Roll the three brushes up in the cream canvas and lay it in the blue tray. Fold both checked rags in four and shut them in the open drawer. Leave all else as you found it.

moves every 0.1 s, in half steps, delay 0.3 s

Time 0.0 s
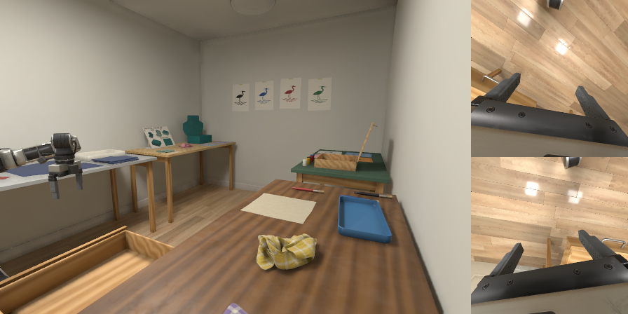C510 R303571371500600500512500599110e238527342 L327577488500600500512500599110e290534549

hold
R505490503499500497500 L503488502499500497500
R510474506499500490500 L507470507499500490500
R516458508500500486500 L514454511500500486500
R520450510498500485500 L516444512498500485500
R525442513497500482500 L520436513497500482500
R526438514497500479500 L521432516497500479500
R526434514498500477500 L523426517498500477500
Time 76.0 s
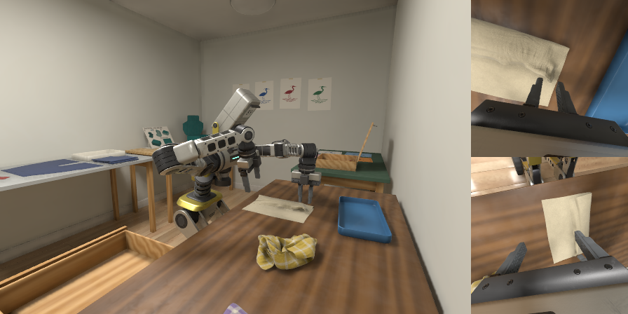C510 R517566485519595524544470585096e443534446 L572586490500600500588500453027e561541561

R515506507498500503500 L504484527501476517500
R517508511495500504500 L506484532501474517500
R520508513495500504500 L506484539503472518500
R523510517495500504500 L507486545503472518500
R523512519495500504500 L509488549502472520500e543504556
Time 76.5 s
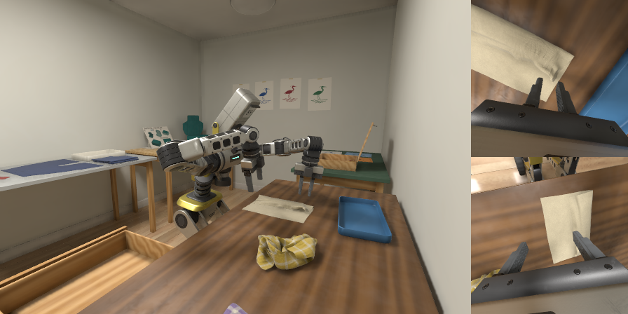C510 R520567486516596522545474585089e447531446 L572580494487599500594512469027e563539563

R525512521497500505500 L511488550502472520500
R527514522498500503500 L510490551503472521500
R527514522496500502500e540474511 L508492550503470521500
R527512522495500504500 L509492546502470520500
R524512522495500504500 L506494542500470522500
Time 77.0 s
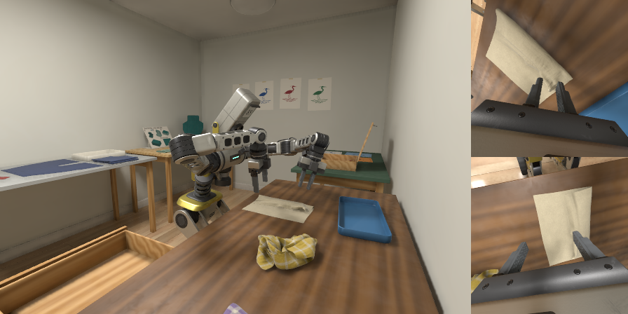C510 R527570491511598517546479587089e458524446 L575576506470595496595530496027e574540576

R523514519495500504500 L502496534497472524500
R524510518496500502500 L501496529492474523500
R523510517496500502500 L501496524486474522500
R523510517496500502500 L499496523483476523500
R523510517496500502500 L499496523482478521500
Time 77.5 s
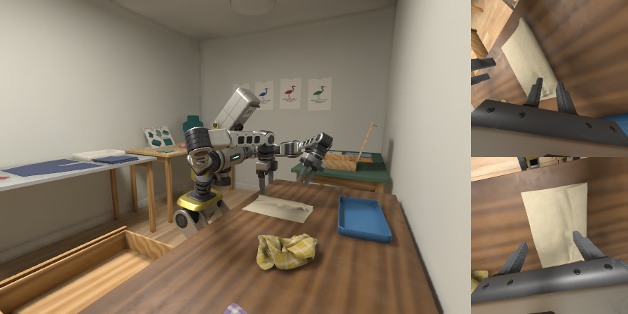C510 R534574496507599513546485587089e469519450 L577574518454587486584549522027e582546593

R520512517496500502500 L500496522482476521500
R520510517496500502500 L502496520484476521500
R523510517494500501500 L502498520484478521500
R521510516e530490519 L500498519483478520500
R519510515497500501500e528490520 L500500519483478520500e489528562
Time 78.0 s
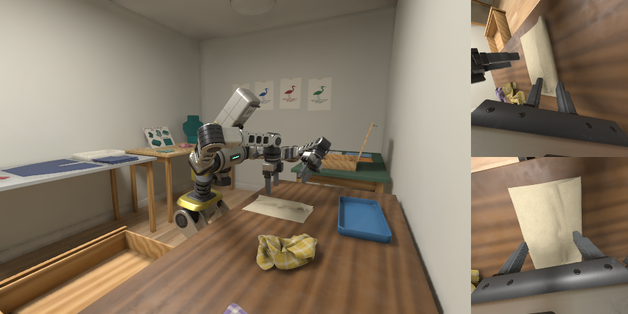C510 R540577501505599509547490588089e480516453 L577573525443572461565569531027e586556611

R519510515496500502500 L501500517483480520500
R518510516496500502500 L502500515485480519500
R518510516496500502500 L500500514487480517500
R517508513497500501500 L499502513487480517500
R516508512497500501500 L500504512487482517500
